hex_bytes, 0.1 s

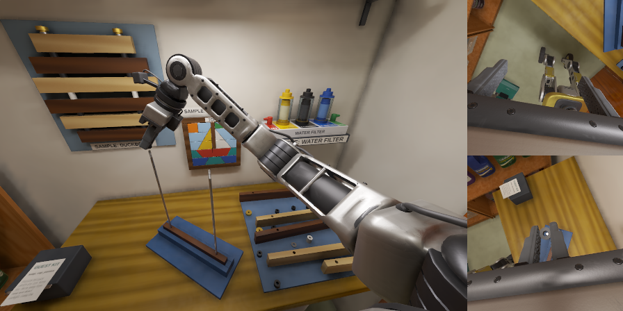R -231 176 396, -60 80 1, 1 0 100, 16. L -340 134 38, 0 100 0, 85 0 53, 110. Base. Head -32 29. Camera 579, 0 48 88, 100 0 0

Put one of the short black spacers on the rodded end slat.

7F480080F800800800FFF800800800800800800000800800800800800
